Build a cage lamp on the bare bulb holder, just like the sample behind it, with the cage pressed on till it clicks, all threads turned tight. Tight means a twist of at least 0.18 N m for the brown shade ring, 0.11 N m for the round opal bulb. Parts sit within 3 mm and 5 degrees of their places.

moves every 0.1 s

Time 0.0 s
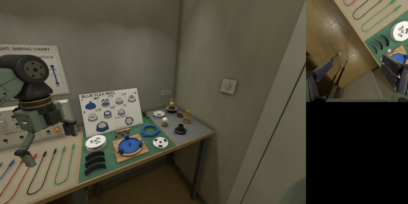C522 R423566321499600500518500598120e412541239

hold
B501499500
B502495500
B505491500
B507486500
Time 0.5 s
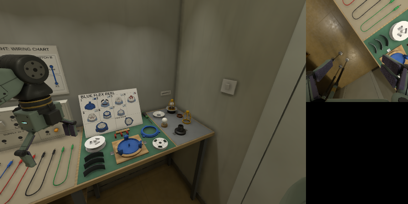C522 R423566321499600500518500598120e413541240

B510481500
B512477500
B514474500
B516470500
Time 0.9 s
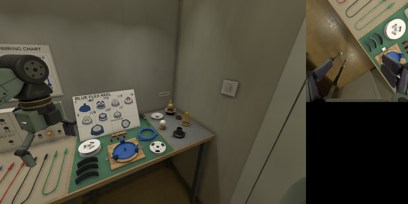C522 R423566321499600500518500598120e413541240

B518466500
B519463500
B519462499
B521459499
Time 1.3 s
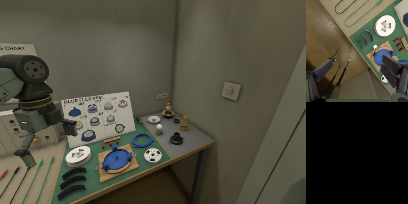C522 R423566321499600500518500598120e412541239

B522459500
B522458500
B523457500
B523456500
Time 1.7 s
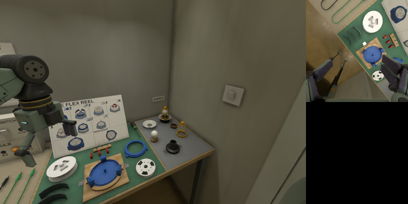C522 R423566321499600500518500598120e414541241

B522458500
B521459500
B520461500
B520462500
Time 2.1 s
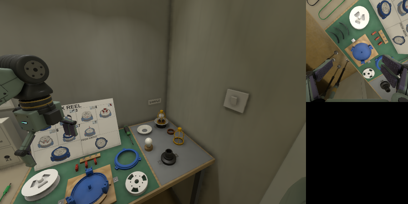C522 R423566321499600500518500598120e413541241

B519465500
B517468499
B514472500
B512476500
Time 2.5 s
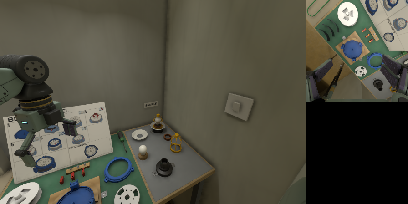C522 R423566321499600500518500598120e412541239

B510480500
B509484500
B507488500
B504493500
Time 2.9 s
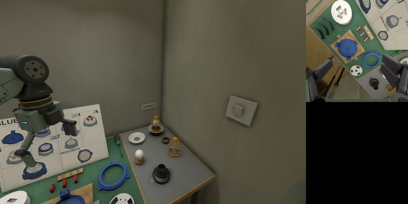C522 R423566321499600500518500598120e412541239

hold
hold
hold
hold
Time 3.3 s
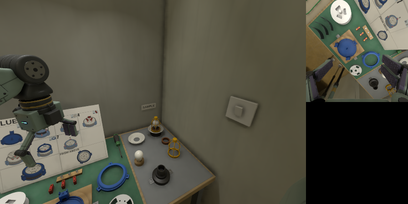C522 R423566321499600500518500598120e412541239

R501501501
R504503506501502500500
R508506513503505500500
R514512524505510501500
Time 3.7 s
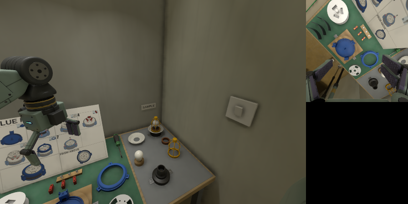C522 R425567324499600502521498598120e412542240

R519517533507514501500
R523520540509516501500
R525520542510517502500
R526521542510517503500
